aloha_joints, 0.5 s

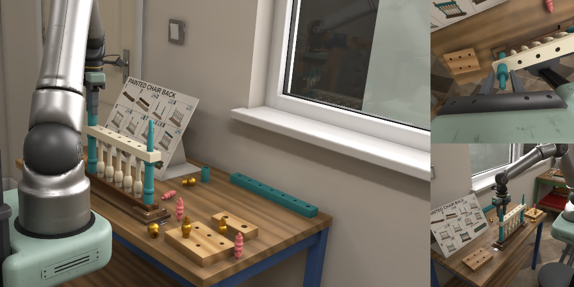R joints -47 29 4 91 -2 60 66, 391 420 245, 0 0 -100, -25 -97 0, 35. Torso joints 492. Base. Camera -441 -921 657, 68 66 -31, 71 -70 7
[-0.828, 0.505, 0.065, 1.592, -0.036, 1.046, 1.159, 0.32, 0.492, 0.000, 0.000, 0.000]

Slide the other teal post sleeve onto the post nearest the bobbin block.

[-0.797, 0.479, 0.062, 1.477, -0.030, 1.186, 1.121, 0.32, 0.492, 0.000, 0.000, 0.000]
